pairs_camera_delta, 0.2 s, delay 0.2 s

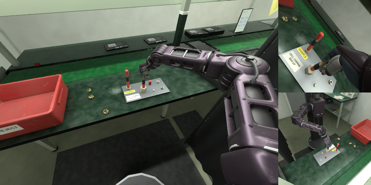R 26 -86 628, 2 69 72, -56 -59 58, 5, tips 11 26 104, 13 52 105, 6 37 56, -8 34 51, -17 33 46. Camera 1275, -1 -69 -72

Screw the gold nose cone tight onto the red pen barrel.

position x=-1 y=+0 z=+0 rotation rx=+0.4 ry=+37.3 rz=+39.5 grip=-5 thumb thumb_x=+3 thumb_y=+11 thumb_z=-3 index index_x=+2 index_y=-9 index_z=-3 middle middle_x=+0 middle_y=+1 middle_z=-3 ring ring_x=+0 ring_y=+1 ring_z=-3 little little_x=+0 little_y=+1 little_z=-2
